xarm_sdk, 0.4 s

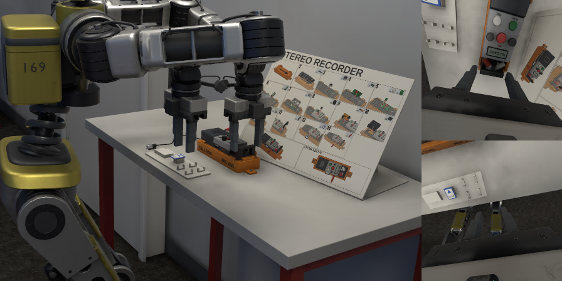R 260 -80 98, 0 0 -100, 28 -96 0, 40. L 437 -33 69, 1 -1 -100, 97 24 1, 62. Base. Camera -181 -1461 615, 32 89 -33, 94 -33 4
right.set_servo_cartesian([260.3, -80.3, 98.2, -180.0, -0.2, 16.2])
right.set_gripper_position(307)
left.set_servo_cartesian([436.5, -33.1, 69.1, 179.4, 0.5, 103.7])
left.set_gripper_position(481)
base.move(0.0, 0.0, 0.0)

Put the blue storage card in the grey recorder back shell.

right.set_servo_cartesian([261.0, -76.4, 96.6, -180.0, -0.2, 16.2])
left.set_servo_cartesian([434.8, -14.6, 95.3, 179.4, 0.5, 96.3])
left.set_gripper_position(187)
base.move(-0.1, 0.0, 0.0)
